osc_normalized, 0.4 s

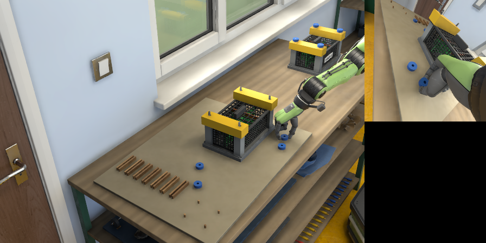R 569 -421 28, -1 0 -100, 72 -69 0, 12, tips 15 28 124, 15 66 125, 7 44 67, -10 41 59. Base. Camera 1855 198 1037, -62 -55 -55, -64 77 -6

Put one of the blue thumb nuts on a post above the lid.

[0.003, -0.002, 0.252, 0.000, 0.000, 0.000, 1.00, 0.000, 0.000, 0.000, 0.000, 0.000, 0.000, 0.000, 0.000, -0.015, 0.000, 0.003, -0.006, 0.000, 0.000, 0.000]
